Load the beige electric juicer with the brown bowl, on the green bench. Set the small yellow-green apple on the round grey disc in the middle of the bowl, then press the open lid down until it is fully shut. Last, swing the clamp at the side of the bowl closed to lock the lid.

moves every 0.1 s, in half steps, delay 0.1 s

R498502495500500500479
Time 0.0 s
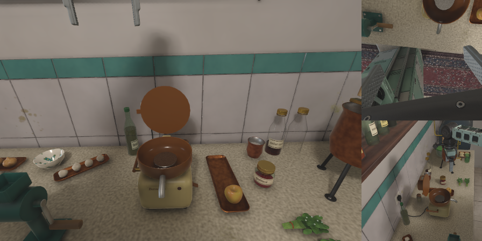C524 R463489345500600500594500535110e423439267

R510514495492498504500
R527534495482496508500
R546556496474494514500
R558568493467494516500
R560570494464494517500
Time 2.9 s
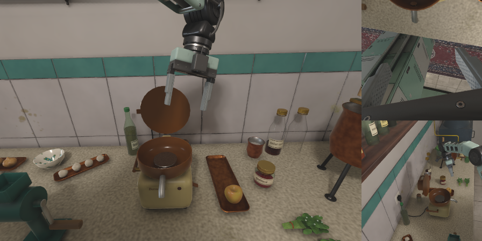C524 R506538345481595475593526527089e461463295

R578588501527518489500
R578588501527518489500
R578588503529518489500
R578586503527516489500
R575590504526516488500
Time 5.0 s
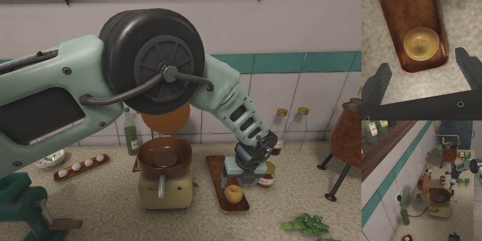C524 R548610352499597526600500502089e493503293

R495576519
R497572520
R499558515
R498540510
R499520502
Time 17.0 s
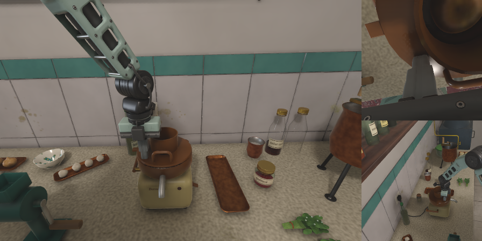C524 R471580353500600501600500501000e443457300

R500510494
hold
hold
R494480498499500491500
R484456503497500480526
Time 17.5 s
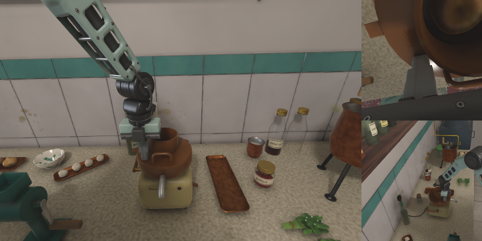C524 R471581353500600500600500501000e444457301

R465454521496498469500
R449476535496498464500
R439494546496498464500
R435504549494498464500
R438520554495498462500
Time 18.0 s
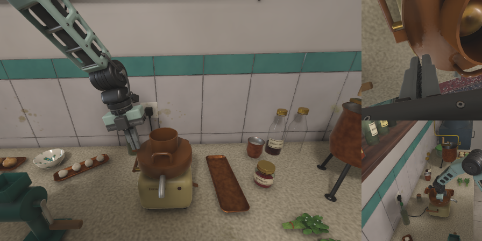C524 R463574360523597497597477502019e424454305

R442538560497498463500
R458560557496498469500
R473576552498500476500
R486582544498500482500e457604584
R493574536500498487500e473594569
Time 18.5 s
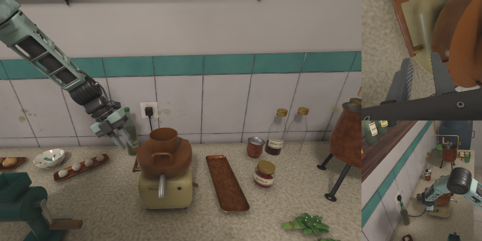C524 R451585374548587494588452505026e402469321

R497558525499498491500e482580555
R498542516e485564541
R497522508501500498500
hold
hold
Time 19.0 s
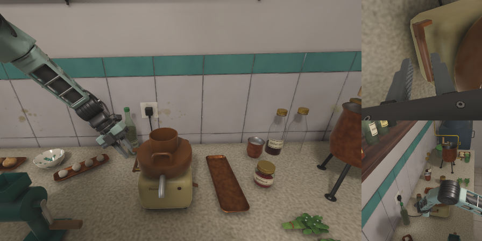C524 R450598380554584493584446506026e397482331

hold
R516518497
R529538498
R534544495
R525534494
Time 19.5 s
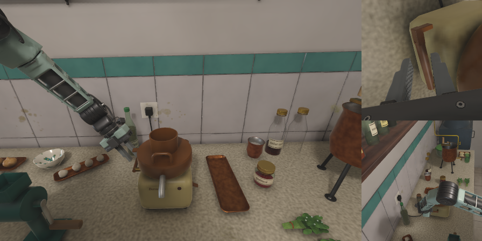C524 R454603381554584493584446506026e398485333

R515518495
hold
hold
R499500496500500500474
hold
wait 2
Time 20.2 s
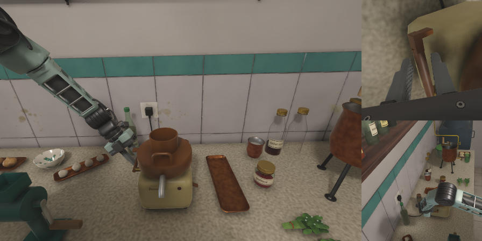C524 R456606380554584493584446506026e400488335

hold
hold
R497500497503500499500
R499494497513500500500
R499488497525500501500
R499482497538500501500
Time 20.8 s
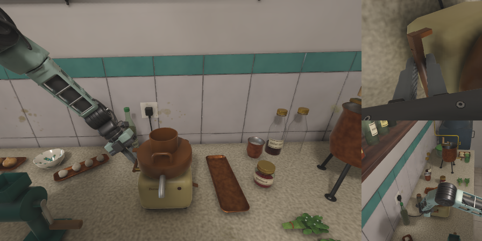C524 R456606380555584495584446504014e399488335

R499478496542500500500
R498478495542500500500
R498478493542502500500
R499478491542502500500
R498478489542504500500
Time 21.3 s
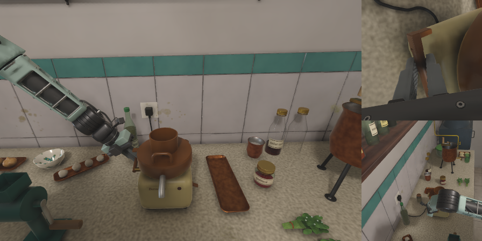C524 R456602380554581523584448488014e384486330

R498480487540504500500
R498480487540504500500
R499480485542504502500
R500480483542504502500e441570493
R500482483542504502500e444574495
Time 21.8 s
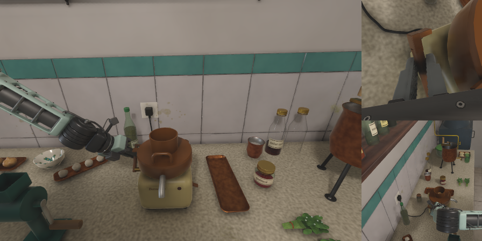C524 R456597379553569549585455471014e366498328

R500482481542504502500e453574496
R499484480542504502500e465572496
R499484478542502502500e470572495
R499486478542502502500e472568496
R499486478544502503500
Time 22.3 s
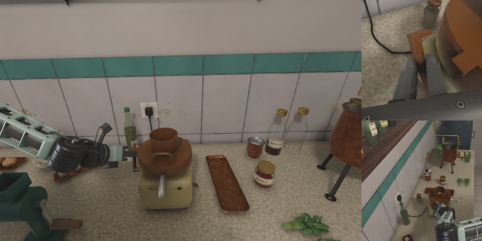C524 R456593376553549569585468457014e356515327

R499488478544502503500
R499490478542502502500
R500490477542502502500
R500492477544502503500
R500494477542500502500
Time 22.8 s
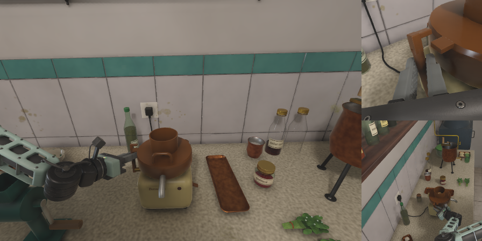C524 R456591372553523582585485449014e353533327

R499494478540500502500
R501500498500502500500
hold
hold
hold
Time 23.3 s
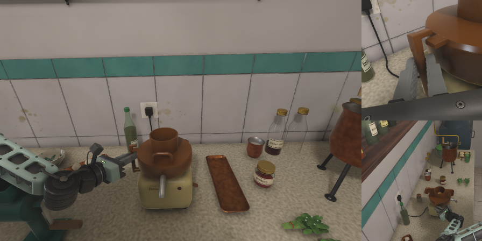C524 R456590370553516583585489448014e353536327

hold
R497500497500500500500e503482503
Re513470511
Re494500494
hold
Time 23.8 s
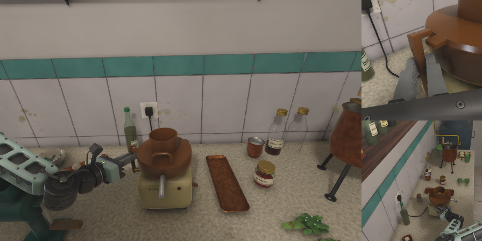C524 R456590370553516583585488448014e354535328

Re488500491
hold
hold
R499498496e565410543
Re596376558
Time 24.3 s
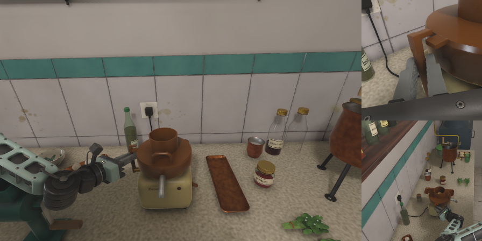C524 R456590371553517583585488448014e354536327

Re603386550
Re583422530
Re578430524
Re555454513
R499498496
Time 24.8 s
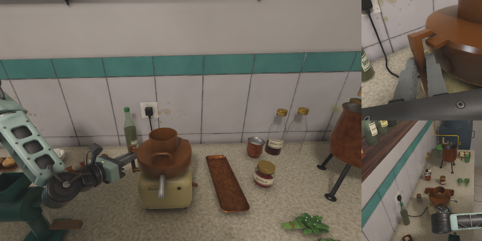C524 R456590370553516583585488448014e376514338

hold
hold
R501498492512500502500
R502496488522502504500
R502496484528502504500
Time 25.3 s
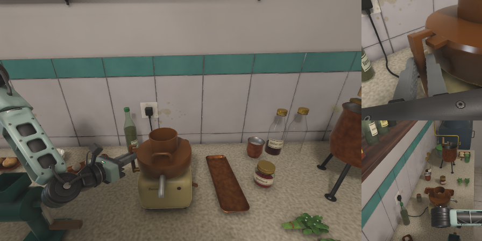C524 R456590370553515583585489448014e379512339

R502496484531502503500
R502496484526500503500
R502496488523500502500
R502498490
R503498492
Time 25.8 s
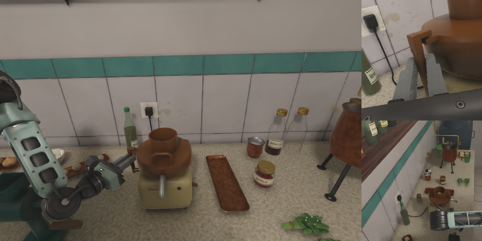C524 R456590368553499585585499447014e381522341

hold
hold
R499498497503500503510
R496498501501500503500
hold
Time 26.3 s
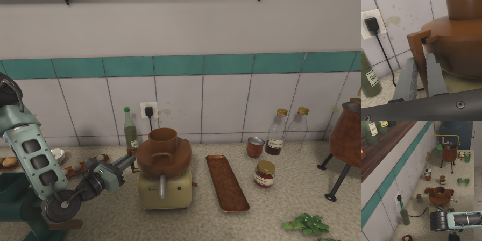C524 R456590367553498584584499446014e381523341

R494498498501500504500
R489506483490500509500
R481504470481502512500
R477480464476510513500
R476450468474518508500
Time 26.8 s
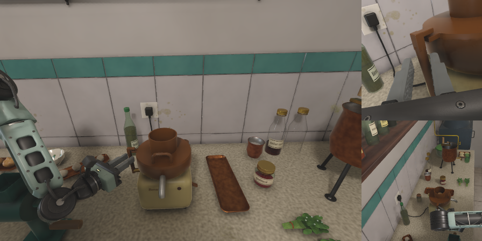C524 R454590366554505584584500446024e379518340

R477418477474526501500
R481402482475530497540
R484396486475532497540
R486404484472532501540
R488416487473528505540
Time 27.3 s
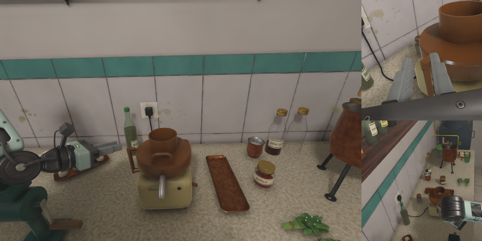C524 R448571361570523568571488431024e374479321

R487428489475522506540
R491446490479516505540
R492462493486512503540
R498480495493508502540
R499492496498504499525
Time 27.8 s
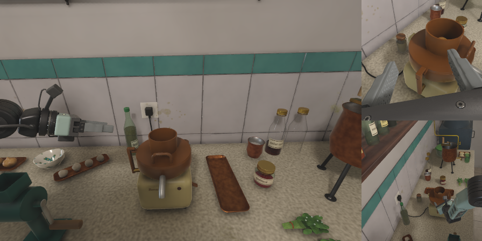C524 R445555359579537549559476423085e378455296

hold
hold
R503500497500500500500
hold
hold
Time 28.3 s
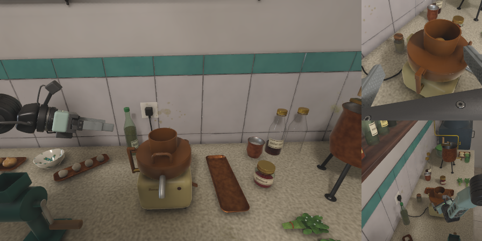C524 R445554359579538547558475422110e379454295

hold
hold
hold
hold
hold
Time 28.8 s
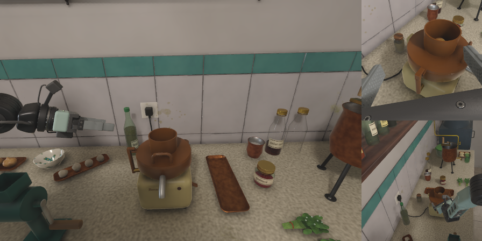C524 R445554359579538547558475422110e379454295

hold
hold
hold
hold
hold
